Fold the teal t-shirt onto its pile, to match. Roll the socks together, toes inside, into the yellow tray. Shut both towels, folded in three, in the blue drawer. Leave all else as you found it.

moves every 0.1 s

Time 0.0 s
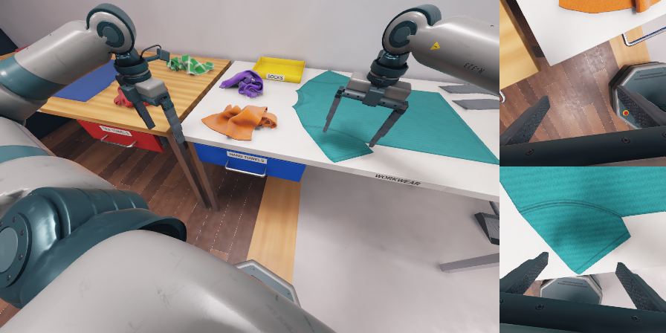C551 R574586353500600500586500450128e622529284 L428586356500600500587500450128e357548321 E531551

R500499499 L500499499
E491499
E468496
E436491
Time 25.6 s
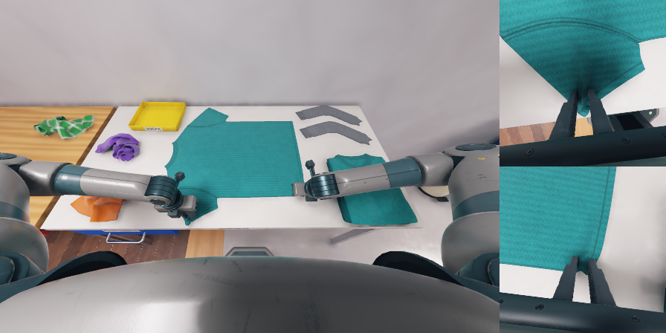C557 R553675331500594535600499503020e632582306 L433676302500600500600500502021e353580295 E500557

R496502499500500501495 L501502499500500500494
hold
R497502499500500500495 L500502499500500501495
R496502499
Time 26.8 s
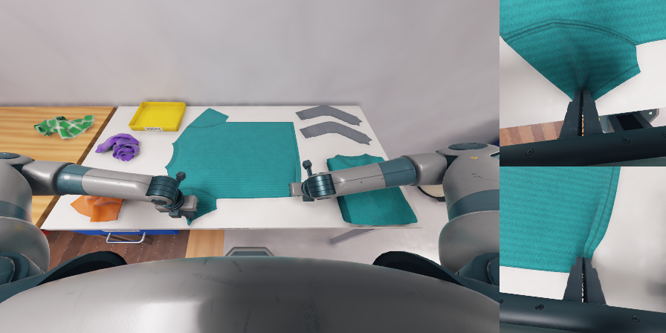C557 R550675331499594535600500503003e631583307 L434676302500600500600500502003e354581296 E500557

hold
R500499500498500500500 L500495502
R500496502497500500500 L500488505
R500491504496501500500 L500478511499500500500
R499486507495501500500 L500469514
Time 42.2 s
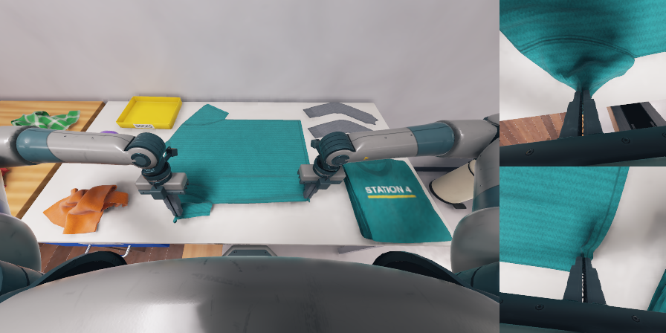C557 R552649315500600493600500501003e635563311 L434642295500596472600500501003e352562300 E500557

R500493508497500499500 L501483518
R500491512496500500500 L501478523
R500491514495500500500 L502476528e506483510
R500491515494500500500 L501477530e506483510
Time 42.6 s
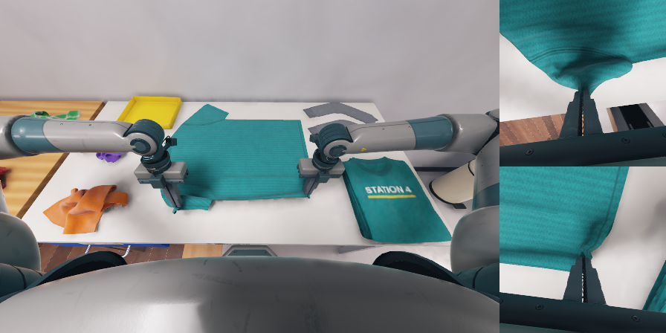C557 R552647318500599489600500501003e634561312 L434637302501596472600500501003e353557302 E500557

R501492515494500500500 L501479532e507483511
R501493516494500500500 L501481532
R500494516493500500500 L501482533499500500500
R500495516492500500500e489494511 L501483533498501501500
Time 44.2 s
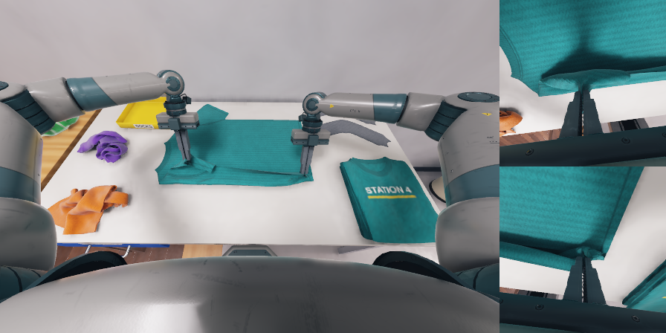C557 R552646339501585448600500501003e617563325 L435633346501589455600500501003e372556321 E500557

R501506510490500499500 L500522527494501501500
R501505509490500500500 L500523527493501500500e534515520
R501505509490499500500 L500524526493500500500
R500505509490499500500 L500524526493500500500
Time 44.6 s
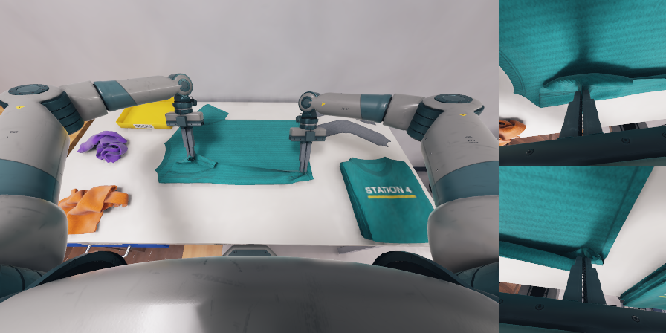C557 R553648343501579438600499501003e610566329 L435641355500585447600500500003e382561327 E500557

R500505510489500500500 L500523526494500500500
R500505510489500500500 L500522526494500501500
R500505509490500500500 L500518523494500501500
R500503507492500500500 L501514517495501501500
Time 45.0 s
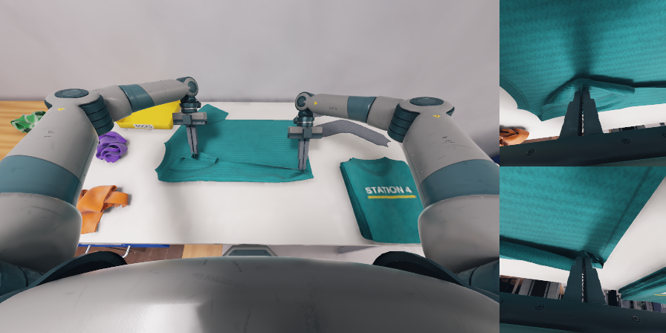C557 R552650346501570429600500501003e602571332 L435648364501580440600500501003e395567333 E500557

R501502504 L500507510
L500503504
hold
hold
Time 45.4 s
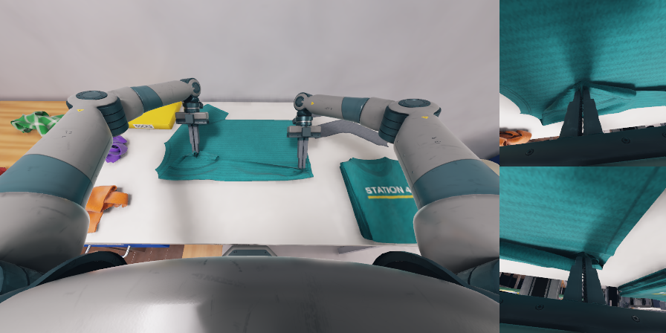C557 R553651347501567426600500501003e598573333 L435650367500579438600500500003e401569335 E500557

hold
hold
R500499499500500500533 L500499499500499500532
hold
hold
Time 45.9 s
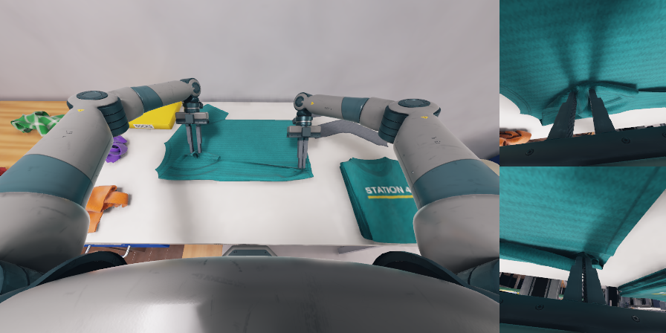C557 R553651347500567426600500501003e598573333 L435650367500579438600500501035e401569335 E500557

hold
hold
hold
hold
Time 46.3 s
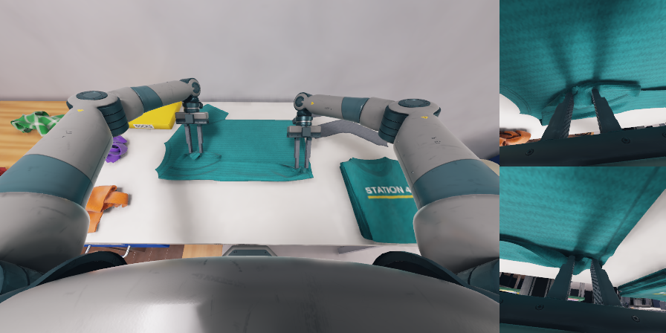C557 R553651347501567426600500501036e598573333 L435650367500579438600500501035e401569335 E500557

hold
hold
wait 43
R500491502503500500500 L500490501504500500500
R501481506507500500500 L500481505508501500500
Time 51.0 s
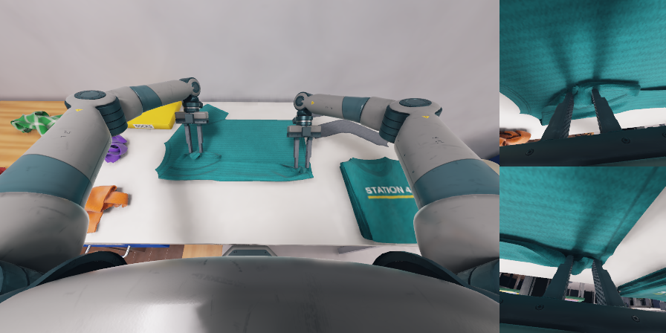C557 R553650348501568427600500501036e599572333 L435649367500580440600500501035e400569334 E500557

R501470512513500500500e517470499 L500469512513501499500
R502464518517500500500 L500463518517500499500e476468495
R502466525520500500500 L501465526520500499500e479467495
R503473532520500500500 L501471532522500499500
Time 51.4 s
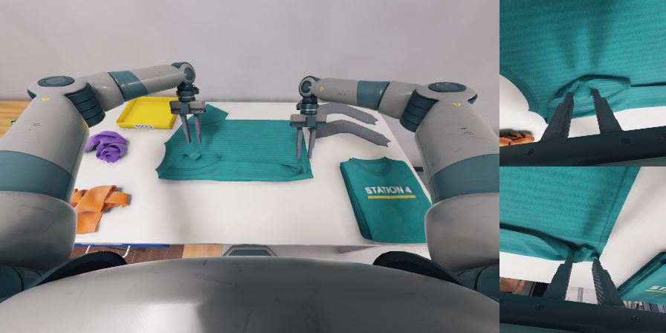C557 R553640355501581441600500501036e605562332 L435639374500590456600500500035e391559333 E500557

R503481539519500500500 L501479540522500500500
R503486546519500500500 L501483548522500500500
R503489553519500500500 L502486555522500500500
R503490557519500500500 L502488560522500500500
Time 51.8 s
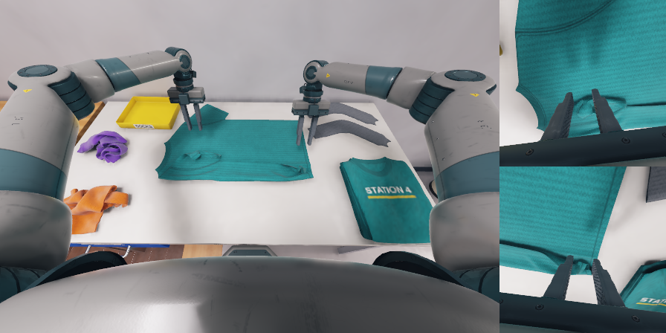C557 R554635370500591459600500501036e607555332 L435634390500598479600500500035e389553332 E500557

R503492559519500500500 L502490563523500500500e514493508
R503494559519500500500e485491508 L502492564523500500500e515495508
R504497557518500500500 L501494563523500500500e514498506
R503498556518500500500 L502497561523500500500e515503507
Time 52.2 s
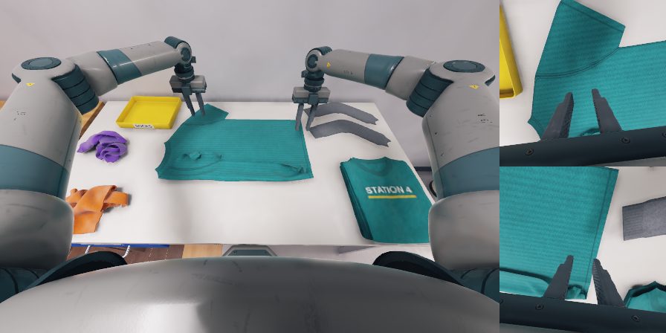C557 R555633387500597476600500501036e603551334 L435631408500600501600500500035e393551334 E500557

R503503553517500500500 L502503559523500500500e514508505
R503508552517500499500 L501508559522500500500e518513507
R503514551516500499500 L502514559522500500500e520518506
R503519550516500500500 L502520558522500500500e524524508
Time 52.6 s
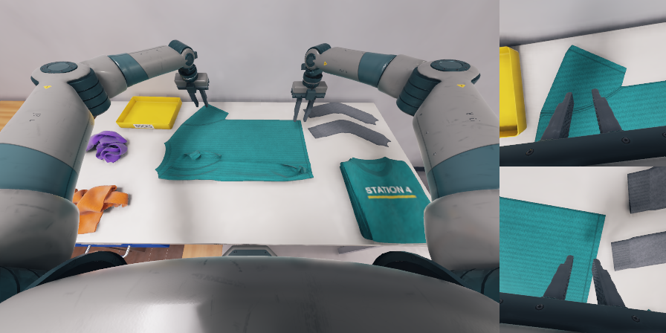C557 R556636407500600496600500500036e598552336 L436634431500596528600500500035e398553336 E500557

R504523549516500500500 L502526558523500500500e526529507
R503526547516500500500 L502528556522500500500e531532506
R503525540514500500500 L501527548520500500500
R502520531512500500500 L501522537516500500500
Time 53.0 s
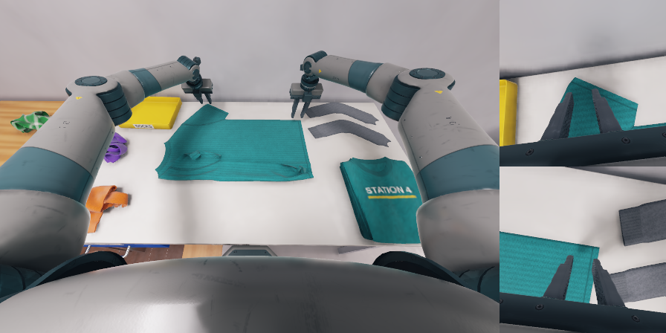C557 R556644422500599512600500501036e593557338 L436643449500587549600500500035e405562337 E500557

R502513518 L501514522
R501506508 L500507510
hold
hold
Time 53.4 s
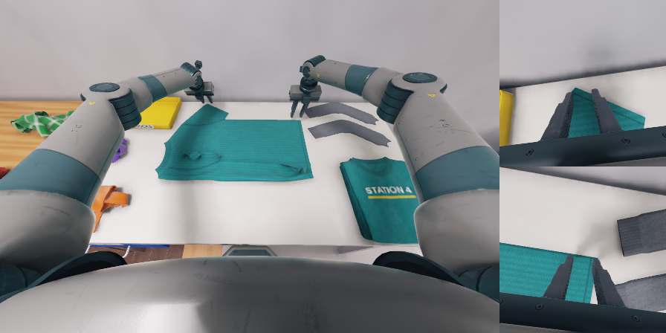C557 R557647426500599517600500501036e591560338 L436646453500584554600500500035e409566338 E500557

L500500498501500500500
hold
hold
hold
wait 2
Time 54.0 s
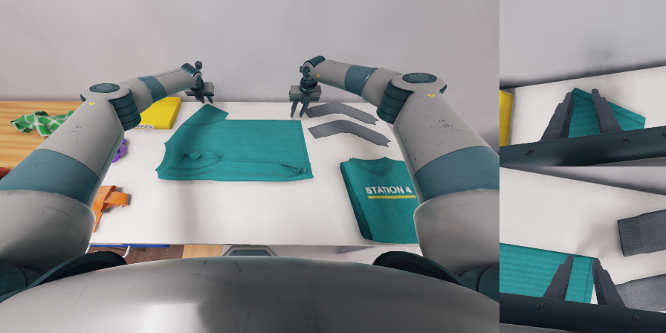C557 R557647426500599517600500501036e591560338 L436646453500584555600500500035e409567338 E500557

R500498498 L499498497
hold
R499498498
L500498498
hold
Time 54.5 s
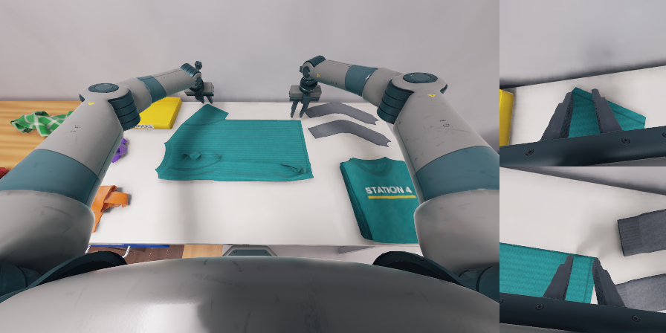C557 R557647425500599517600500500036e592560338 L436646453500584555600500500035e409567338 E500557

hold
R500502498 L500502498
R501506499 L499506499
R501513499 L499512499
R501516499 L499515500
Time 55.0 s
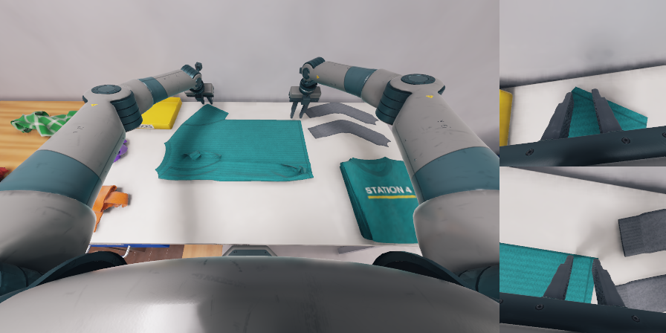C557 R557649426500599517600500501036e591561338 L436648453500584554600500500035e410568338 E500557

R500516499 L499515500500499500500
R501512499 L500513500
R501508499
hold
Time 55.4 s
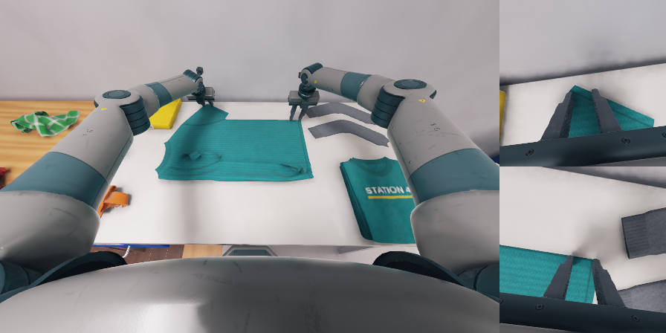C557 R557654426500599517600500500036e590564338 L436653454499584554600500501035e414571338 E500557

hold
hold
L500499497
R500500498 L500501497
R500501498 L500502497
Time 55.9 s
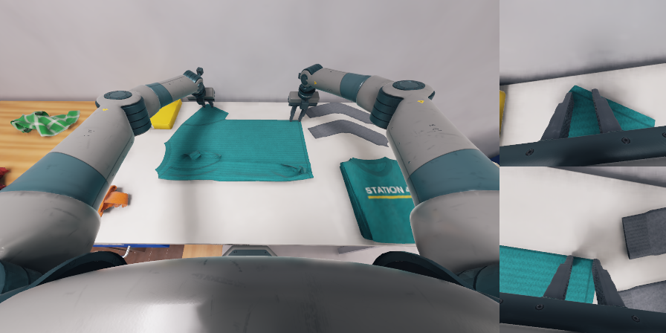C557 R557654426500599517600500501036e589564338 L436653454499584554600500501035e414572338 E500557

R500502498 L500503498
R500503499 L500504498
R500503499 L500505498
R500504499 L500506497
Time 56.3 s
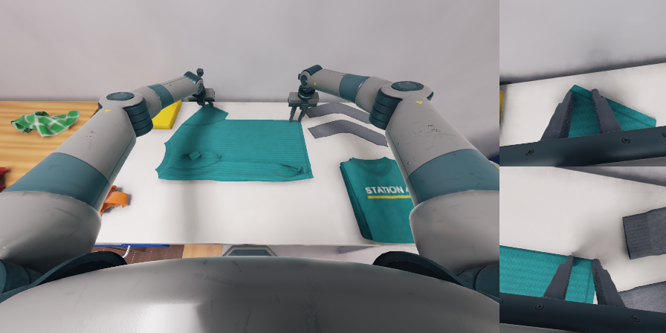C557 R557655426500599517600500501037e589565339 L436654455499584555600500501035e415573338 E500557

hold
hold
R500503499
R499503499500500500492 L500505497499500500493
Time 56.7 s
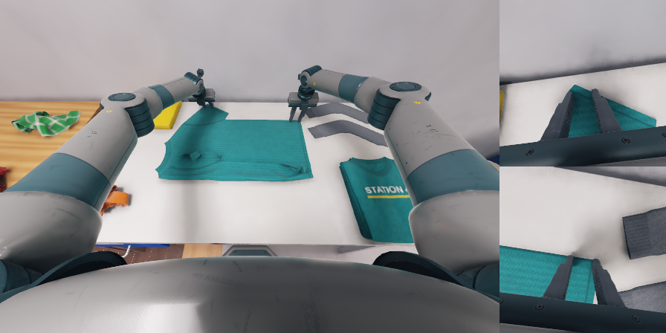C557 R557655427500599517600500501037e588565339 L436654455499584555600500501035e416573339 E500557

hold
R498503499500500500490 L500505497499500500493
R497503498500500500496
R496503498500500500492 L500504497500500500495
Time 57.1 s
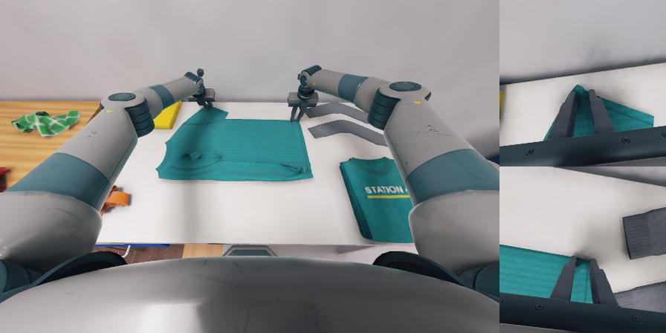C557 R557655427500598517600500500025e588565339 L436654455500584555600500501024e416573339 E500557

R496503498
R496502499500499500495 L500504497500500500495
R496502499 L500504497499500500500
R496503499500500500496 L500504497499500500495
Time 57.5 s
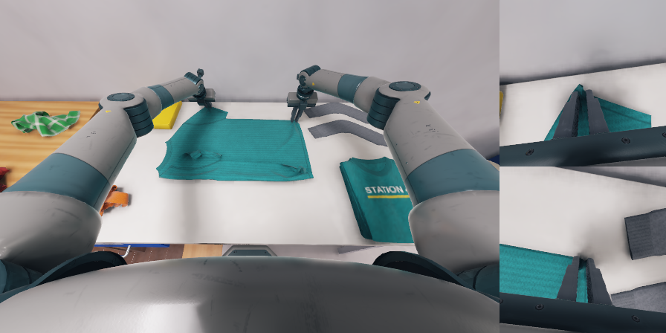C557 R556655427500598517600500501014e588565339 L436654455500583555600500501014e415573339 E500557

R496502499
R496502498500500500496 L500505497499500500497
R496503498
R497503498
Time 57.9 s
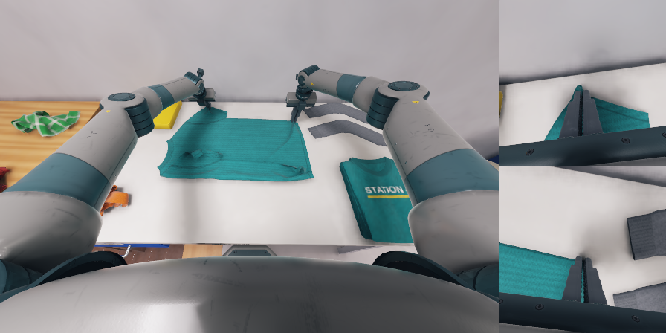C557 R555655426500598518600499501005e587565339 L436654455500584555600500501004e415573339 E500557

R497503499 L500504497
R496503499
L500505497
hold
